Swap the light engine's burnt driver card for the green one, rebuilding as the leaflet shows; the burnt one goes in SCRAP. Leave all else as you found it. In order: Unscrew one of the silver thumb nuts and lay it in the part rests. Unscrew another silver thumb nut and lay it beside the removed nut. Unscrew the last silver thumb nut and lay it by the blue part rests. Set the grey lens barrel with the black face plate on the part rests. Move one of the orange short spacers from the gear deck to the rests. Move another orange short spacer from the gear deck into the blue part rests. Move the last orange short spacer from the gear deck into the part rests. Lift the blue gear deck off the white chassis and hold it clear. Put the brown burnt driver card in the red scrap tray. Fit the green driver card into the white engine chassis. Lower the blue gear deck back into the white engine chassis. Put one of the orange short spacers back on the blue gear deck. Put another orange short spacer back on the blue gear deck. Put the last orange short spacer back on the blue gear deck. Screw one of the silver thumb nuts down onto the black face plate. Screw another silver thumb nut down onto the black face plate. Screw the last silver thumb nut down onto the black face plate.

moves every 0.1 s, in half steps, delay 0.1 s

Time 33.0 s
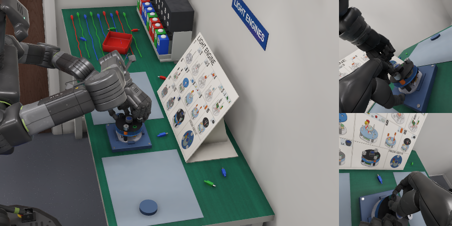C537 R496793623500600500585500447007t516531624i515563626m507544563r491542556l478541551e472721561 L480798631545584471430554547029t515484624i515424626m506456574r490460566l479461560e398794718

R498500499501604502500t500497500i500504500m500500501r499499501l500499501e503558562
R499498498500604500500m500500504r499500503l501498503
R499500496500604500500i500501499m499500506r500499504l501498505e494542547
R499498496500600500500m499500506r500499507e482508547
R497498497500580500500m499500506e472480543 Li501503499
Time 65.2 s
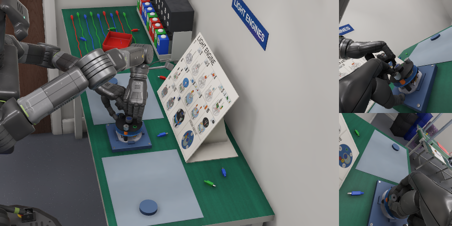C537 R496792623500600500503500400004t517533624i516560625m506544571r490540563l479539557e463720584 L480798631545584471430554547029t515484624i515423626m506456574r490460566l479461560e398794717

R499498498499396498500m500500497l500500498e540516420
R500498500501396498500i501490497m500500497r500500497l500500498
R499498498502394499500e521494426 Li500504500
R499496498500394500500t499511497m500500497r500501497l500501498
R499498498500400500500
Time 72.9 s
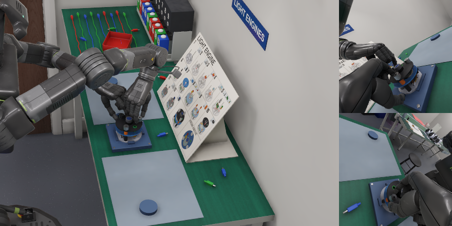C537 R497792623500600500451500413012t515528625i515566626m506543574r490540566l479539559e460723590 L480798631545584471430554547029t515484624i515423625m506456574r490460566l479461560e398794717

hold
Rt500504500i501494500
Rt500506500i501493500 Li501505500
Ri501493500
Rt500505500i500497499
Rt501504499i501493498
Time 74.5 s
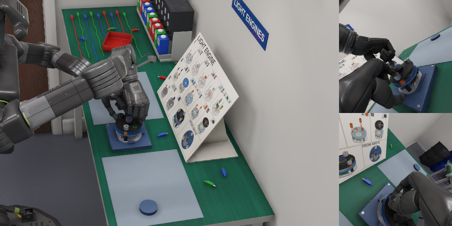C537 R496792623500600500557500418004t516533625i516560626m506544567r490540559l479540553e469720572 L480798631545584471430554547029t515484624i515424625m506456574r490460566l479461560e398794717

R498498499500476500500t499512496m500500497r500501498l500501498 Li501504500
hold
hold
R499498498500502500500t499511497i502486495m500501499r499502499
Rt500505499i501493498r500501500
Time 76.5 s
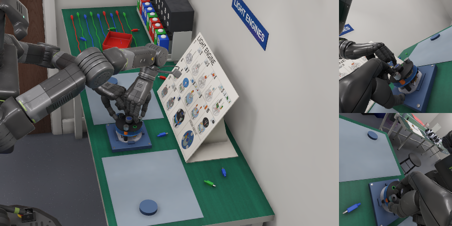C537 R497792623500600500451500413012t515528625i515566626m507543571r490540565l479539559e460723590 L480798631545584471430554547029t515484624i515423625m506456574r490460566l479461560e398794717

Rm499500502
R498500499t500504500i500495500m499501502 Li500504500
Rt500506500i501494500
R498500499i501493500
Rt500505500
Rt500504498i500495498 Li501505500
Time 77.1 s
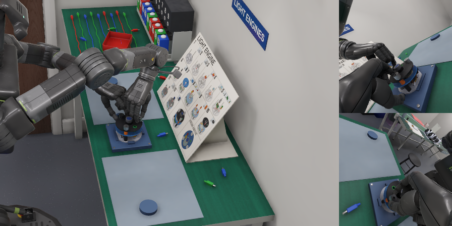C537 R497792623499600500451500413006t515531625i516562626m506544574r490540566l479539559e460723590 L480798631545584471430554547029t515484624i515423625m506456574r490460566l479461560e398794717

Rt501508497i501491496m500500498r500501498l500500499
R498500499500490500500t501512496i502487495m500500497r500500497l501500497
R497500497499452498500e502482483
R497498497499412498500m500500497r500500497e512472459 Li501504500
R497498497500390500500i502489497m500500497r500500497l501500498e527478439
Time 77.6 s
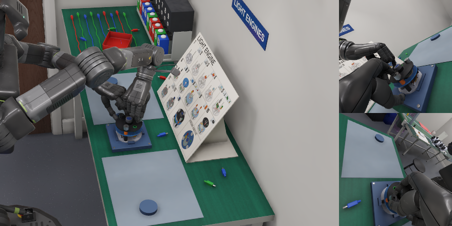C537 R496792623500600500469500405005t516532624i516560625m506544571r490540563l479539557e460722589 L480798631545584470430554547029t515484624i515423625m506456574r490460566l479461560e398794717

R498498499501384502500m500500497l500500498e535490430
R499498498500384500500m500500497r500501497l500500498e544508417
R500498500502384499500m500500497l500500498e537504417
R500498500502386499500t499510497i502488496m500500497r500501497l500501498
R499498498502384499500 Li500504500
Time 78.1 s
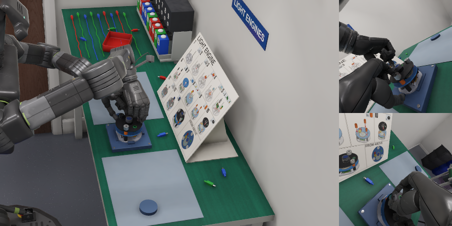C537 R496792623499600500563500423004t516533624i516561626m506544567r490541559l479539554e469719571 L480798631545584471430554547029t515484624i515424626m506456574r490460566l479461560e398794717

R498498499499386498500m500500497r500501498l500501498e509478412
R498498499499396498500
R498498499500434500500
R498498499500474500500m500501499r500501499l500501499
R498498499
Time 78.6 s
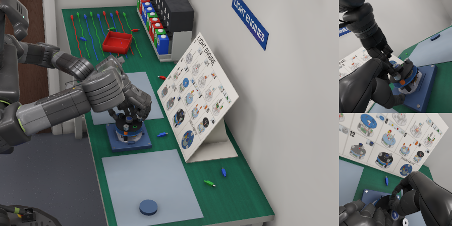C537 R496792623500600500600500491004t515533624i516561626m506544563r490542556l478541551e471716551 L480798631545584471430554547029t515484624i515424626m506456574r490460566l479461560e398794717

hold
hold
hold
R499496498
R499494498501502502500
hold
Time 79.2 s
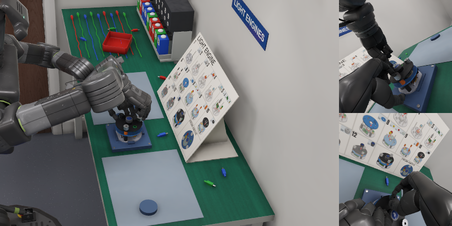C537 R496792623501600500600499492005t515533624i516561626m506545563r490542556l478542551e471716551 L480798631545584471430554547029t515484624i515423626m506456574r490460566l479461560e398794717

R498494499
hold
Li501503499
hold
hold
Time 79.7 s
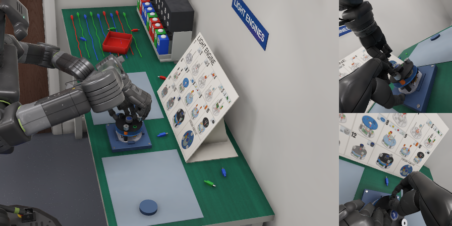C537 R496791623500600500600500491005t515533624i516561626m506545563r490542556l478542551e471715551 L480798631545584471430554547029t515484624i515423625m506456574r490460566l479461560e398794717

R498486499t502510497r499501500
R498474494500502500500
R495466474500512500500e489478484 Li500504500
R492470450500524500500e488476472
R488480418500532500500e489478451
R486496398500536500500e492488440
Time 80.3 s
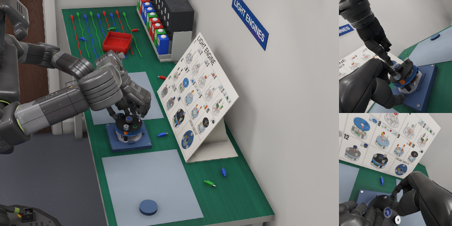C537 R495786619500600500599500483005t516533624i516561626m506545563r489543556l478542551e469712548 L480798631545584471430554547029t515484624i515423625m506456574r490460566l479461560e398794717

R486518396500540500500e495496445
R486538406500542500500
R488566427498540501500
R492586440498538501500
R493588458498534501500 Li501504500
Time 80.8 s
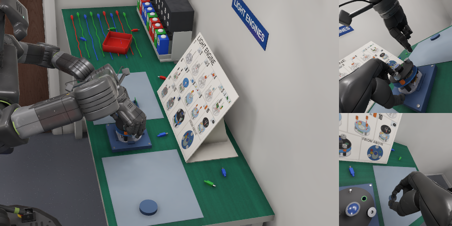C537 R492792596500600500588500452005t516533624i516561626m506545563r489543556l478542551e469713536 L480798631545584471430554547029t515484624i515423625m506456574r490460566l479461560e398794717

R495572474500528500500e519538517
R497548488500516500500
R498528494
R499512498
Li500504500
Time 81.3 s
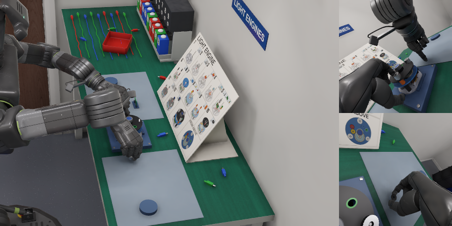C537 R492809590500600500577500436005t516533624i516560626m506545563r489543556l478542551e474721539 L480798631545584471430554547029t515484624i515423625m506456574r490460566l479461560e398794717

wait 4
R500498500
hold
R500498500 Li501504500
hold
hold
Rt500505498i500494498
Rt500501500i500499500
Rt500499500i500501500
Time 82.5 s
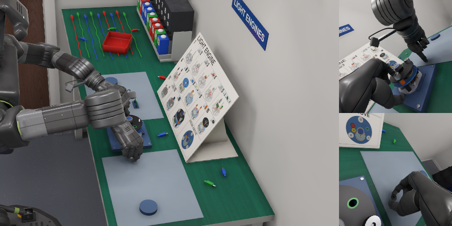C537 R492809590500600500577500436005t516533624i516560626m506545563r489543556l478542551e474722539 L480798631545584471430554547029t515484624i515423626m506456574r490460566l479461560e398794717

Rt500499500i500502500
Rt500498500i500502500
Rt500497500i500503500
hold
Rm500498503r500498504l501499504
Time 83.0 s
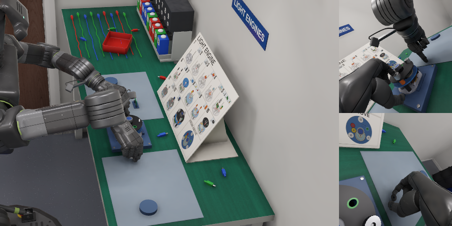C537 R492809590500600500577500436010t515530624i516564626m506545563r489543556l478542551e474722539 L480798631545584471430554547029t515484624i515423626m506456574r490460566l479461560e398794717

Ri499501500m500499503r500499503l500499503
Rm500499505r500498507l501498506
R499490498m500500504r500500504l500500503
R498474499m500498505r500500504l500501503
R497450505500508500500m500498504r500500502l500500502
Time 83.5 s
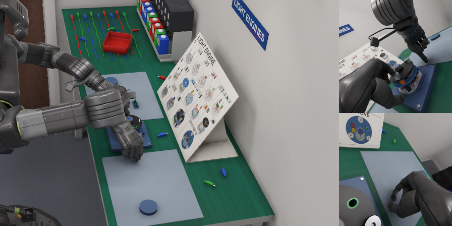C537 R492809590500600500577500436012t515528624i515566626m506543568r490541562l478540556e474721539 L480798631545584471430554547029t515484624i515423626m506456574r490460566l479461560e398794717

R494430516500520500500m500499503r500500502
R490418530500530500500m500500502e484460531
R486414541500536500500r500500501l501500501e482460548
R482426555500538500500m500501502r500499501l501500501e484468563
R477448567500540500500
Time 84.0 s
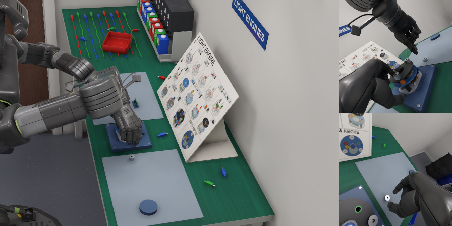C537 R490792595500600500564500423011t515528624i515566626m506542572r490541565l478540558e470713543 L480798631545584471430554547029t515484624i515423626m506456574r490460566l479461560e398794717

R477474567500534500500l500499501
R481490557500526500500m500501501
R487498537500516500500
Rl501500500 Li500504499
hold
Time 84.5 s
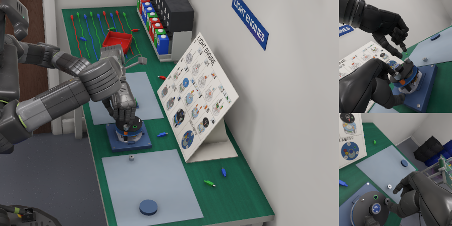C537 R486786610500600499542500409011t515528624i515566626m506543574r490540566l478539560e468713560 L480798631545584470430554547029t515484624i515423626m506456574r490460566l479461560e398794717

hold
hold
R500508500502500499500
R498516501
R498524499 Li500504500
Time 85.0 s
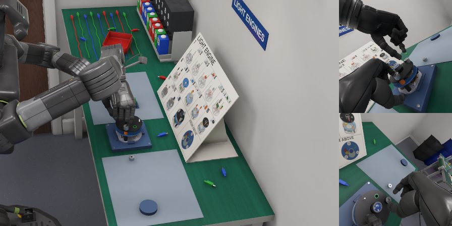C537 R486786611500600500541500409011t515528624i515566626m506543574r490540566l479539560e469713561 L480798631545584471430554547029t515484624i515423625m506456574r490460566l479461560e398794717

R499524498
R499522498
R499518498
R499510498
hold
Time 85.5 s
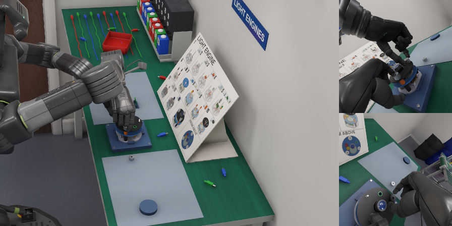C537 R485792611500600500541500409011t515528624i515566626m506543574r490540566l479539560e470716562 L480798631545584471430554547029t515484624i515423625m506456574r490460566l479461560e398794717

Li501504500
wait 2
Rt499505500i500494500
hold
R497498497t500505500i501493500
R497498497500498500500t500502500i500498499 Li500505500
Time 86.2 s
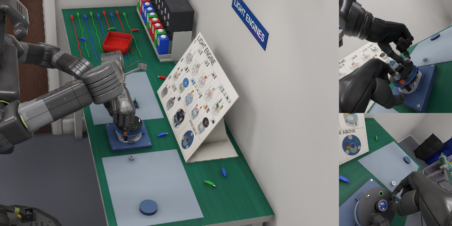C537 R486793611500600500541500409006t515531625i515562626m506543574r490540566l479539560e470717562 L480798631545584471430554547029t515484624i515423625m506456574r490460566l479461560e398794717

Rt501507498i502491497m500500499l500500499
Rt501515495i502484494m500500497r500500497l500500497
Rt502520493i504479492l501500497
R499498498500494500500m500500497r500500497
R499498498500458500500t502519493m500500497r500500497l501501497e497486482 Li501504500
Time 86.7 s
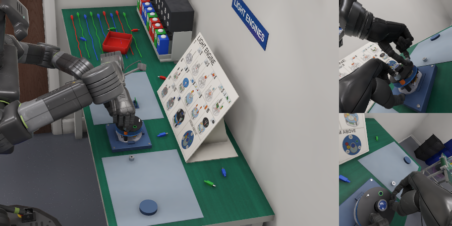C537 R485793611500600500542500409004t515533624i517560626m506543571r490540563l479539557e470717562 L480798631545584470430554547029t515484624i515423626m506456574r490460566l479461560e398794717

R501498498502418499500i501480492m500500497
R499498498502394499500t503519493m500500497r500500497l500500498
R499498498500390500500m500500497r500501497l500500498e500484423
R499498498499388498500
R499498498499388498500m500500497r500501498l500501498e498496401
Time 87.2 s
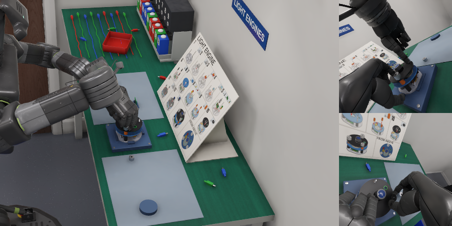C537 R486793611500600500592500462004t516533624i516560625m507544567r490541559l479540553e470713551 L480798631545584471430554547029t515484624i515423626m506456574r490460566l479461560e398794717

R498498499500390500500
R498498499500390500500m500501497r500501498e494520390
R498500499500392500500
R499498498502396499500r500501499l500501499e486528406 Li500504499
R499498498502430499500
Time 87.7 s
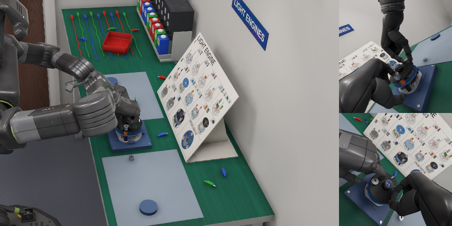C537 R485793611500600500585500552004t516533624i516560626m507544563r490542557l478541552e469716526 L480798631545584471430554547029t515484624i515424626m506456574r490460566l479461560e398794717

R499498498502468499500
hold
hold
Li501504500
hold
Rt500511497i502488497
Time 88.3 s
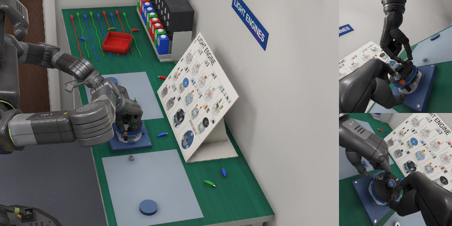C537 R486793611500600501571499570004t517533624i516560626m507545563r490542556l478542551e468718518 L480798631545584471430554547029t515484624i515423625m506456574r490460566l479461560e398794717

Rt500501500i500499500
R498498499500520500500t500499500i500501500e507508510
R498498499499560502500t500499500i500501500e518510541
R498500499501594502500t500498499i500501499
R500498500500608500500t500497500i500501499e517482599
R498498501499612498500t500496500i499503499
R498496501499612498500t500498500e505480615
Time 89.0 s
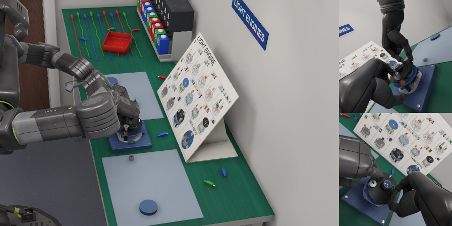C537 R486793611499600501597500524008t517530624i516563625m507544563r490542556l478542551e471718529 L480798631545584471430554547029t515484624i515423625m506456574r490460566l479461560e398794717

R498498501500612500500t499499500m500501504r500500503l501498502
R499498498498612501500m500499504r500499504l501497503e496492597
R499500498499612502500m500499508r500498507l500498505e492498589
R499498498500610500500t499500500m500500505
R498496501500592500500m500501504r500499504l500500502 Li500504500
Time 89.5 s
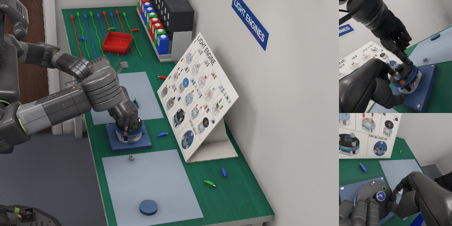C537 R486793611500600500575500434012t516528624i515566625m507544568r490541561l479539554e471716555 L480798631545584471430554547029t515484624i515423625m506456574r490460566l479461560e398794717

R499496498500552500500m500500502r500500502l501500502
R499498496m499500502r500500502
Rm499500502
Rm500500502l500500502
Rt500501500i500498500m500500502
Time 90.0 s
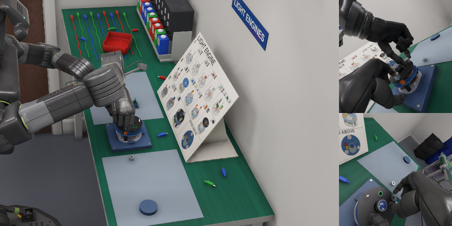C537 R485793611500600501541500409012t515528624i515566625m506544572r490540565l479539558e471718561 L480798631545584471430554547029t515484624i515423625m506456574r490460566l479461560e398794717

Rt500504500i501496500
hold
Rt499504500i500496500
Rt500504500i500496500
Rt500499500i500495500
